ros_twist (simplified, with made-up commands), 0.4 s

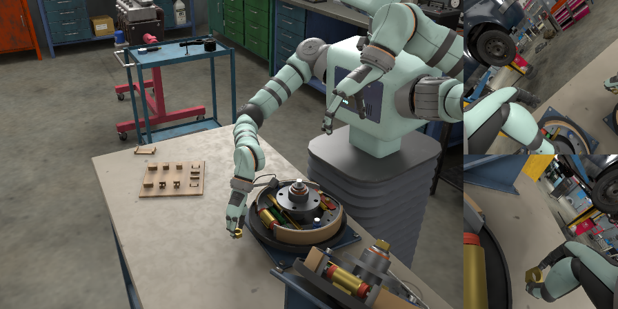R 567 55 43, 1 0 -100, 89 46 1, 11, tips 13 23 104, 13 55 105, 5 37 55. L 445 281 434, 0 0 -100, -100 0 0, 81, tips 13 10 103, 18 -89 104, 3 -90 105. Base. Camera 1031 804 814, -45 -73 -51, -84 54 -3

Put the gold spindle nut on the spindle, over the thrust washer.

right_twist: {linear: {x: -0.147, y: 0.031, z: 0.168}, angular: {x: 0.00, y: 0.01, z: 0.14}}
right_gripper: {position: 0.000}
right_thumb: {thumb_x: 0.000, thumb_y: 0.000, thumb_z: 0.000}
right_index: {index_x: 0.000, index_y: 0.000, index_z: 0.000}
right_middle: {middle_x: 0.000, middle_y: 0.003, middle_z: -0.004}
left_twist: {linear: {x: 0.000, y: 0.000, z: 0.000}, angular: {x: 0.00, y: 0.00, z: 0.00}}
left_gripper: {position: 0.081}
left_thumb: {thumb_x: 0.000, thumb_y: 0.000, thumb_z: 0.000}
left_index: {index_x: 0.000, index_y: 0.000, index_z: 0.000}
left_middle: {middle_x: 0.000, middle_y: 0.000, middle_z: 0.000}
cmd_vel: {linear: {x: 0.000, y: 0.000}, angular: {z: 0.000}}
